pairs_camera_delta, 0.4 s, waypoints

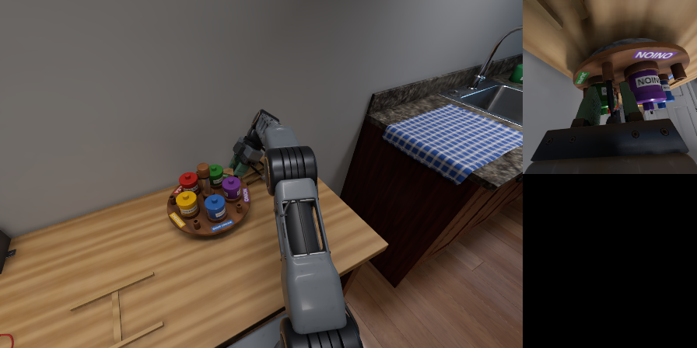R -86 -17 848, -53 79 32, 47 59 -66, 33. Base. Camera 661, 0 -75 -66

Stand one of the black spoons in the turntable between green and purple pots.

position x=-6 y=-12 z=-15 rotation rx=+12.6 ry=+16.1 rz=-18.2 | base forward=+1 left=+0 turn_left=+0.0
